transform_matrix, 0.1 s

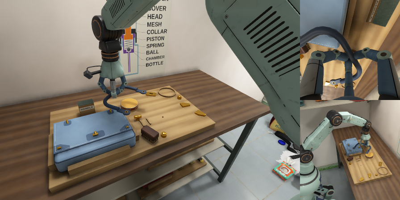R 547 153 123, -1 -1 -100, 96 -26 -1, 10, tips 0 -13 130, 16 8 132, -7 0 131. Base. Camera 12 278 462, 73 -40 -56, -45 -89 4
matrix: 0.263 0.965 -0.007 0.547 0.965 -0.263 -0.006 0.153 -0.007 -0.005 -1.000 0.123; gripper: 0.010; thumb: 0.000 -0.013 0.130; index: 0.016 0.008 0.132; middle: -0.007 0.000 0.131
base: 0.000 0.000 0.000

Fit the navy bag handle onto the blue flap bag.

matrix: 0.526 0.851 -0.008 0.564 0.851 -0.526 -0.004 0.199 -0.007 -0.005 -1.000 0.133; gripper: 0.000; thumb: 0.000 -0.009 0.128; index: 0.004 0.001 0.125; middle: 0.003 -0.001 0.125
